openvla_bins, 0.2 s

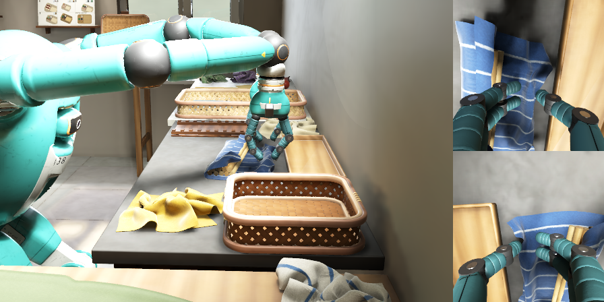R 95 5 1202, -3 96 27, -100 -4 4, 18, tips 0 -18 145, 12 18 146, -12 17 146. L 106 -42 1366, 0 96 27, 100 1 -5, 19, tips 0 19 145, 12 -18 146, -12 -18 146. Base. Camera 391, 0 -96 -27

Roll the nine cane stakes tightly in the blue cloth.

131 140 128 128 127 131 17 128 134 125 128 124 126 128 125 126 130 140 125 128 128 128 34 128 128 128 128 129 127 128 129 127 128 128 128
